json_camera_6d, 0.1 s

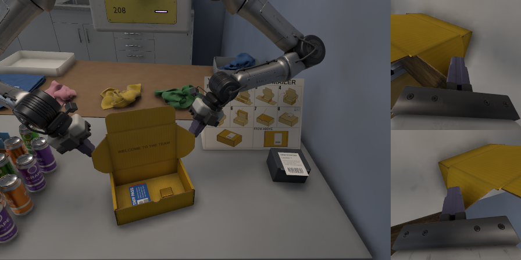R -304 56 701, 42 61 67, 84 -55 -2, 0. L -4 3 799, -52 78 36, 78 26 57, 0. Base. Camera 664, 6 -81 -59
{"right": {"position": [-0.304, 0.056, 0.701], "rotation": [-0.355, -0.568, 0.743, 0.836, -0.549, -0.020], "gripper": 0.000}, "left": {"position": [-0.004, 0.003, 0.799], "rotation": [-0.346, -0.574, 0.742, 0.782, 0.261, 0.566], "gripper": 0.000}, "base": [0.000, 0.000, 0.000]}

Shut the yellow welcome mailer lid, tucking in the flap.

{"right": {"position": [-0.284, 0.054, 0.708], "rotation": [-0.369, -0.565, 0.738, 0.832, -0.555, -0.009], "gripper": 0.000}, "left": {"position": [-0.030, 0.008, 0.792], "rotation": [-0.342, -0.574, 0.744, 0.784, 0.262, 0.563], "gripper": 0.000}, "base": [0.000, 0.000, 0.000]}
